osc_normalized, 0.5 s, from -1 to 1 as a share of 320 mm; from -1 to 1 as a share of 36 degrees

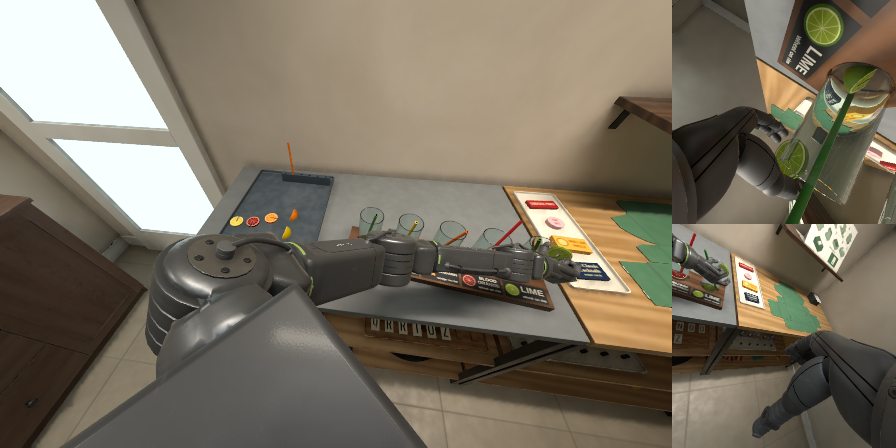R 388 -391 1209, 0 0 -100, 100 0 0, 81, tips 13 -10 103, 18 89 104, 3 90 105, -11 90 102, -24 88 86. L 746 -62 998, 100 5 -4, -3 89 45, 59, tips 12 -3 104, 20 -75 105, 6 -75 105, -8 -34 55, -18 -33 48. Base. Head 50 48. Camera 104 58 1485, 43 51 -74, 76 -64 0

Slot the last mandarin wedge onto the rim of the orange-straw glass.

[0.000, 0.000, 0.000, 0.000, 0.000, 0.000, -1.00, 0.000, 0.000, 0.000, 0.000, 0.000, 0.000, 0.000, 0.000, 0.000, 0.000, 0.000, 0.000, 0.000, 0.000, 0.000, -0.075, 0.002, 0.106, 0.000, 0.000, 0.000, -0.49, 0.000, 0.000, 0.000, 0.000, 0.000, 0.000, 0.000, 0.000, 0.000, 0.000, 0.000, 0.000, 0.000, 0.000, 0.000, 0.000, 0.000, 0.000, 0.000, 0.000]
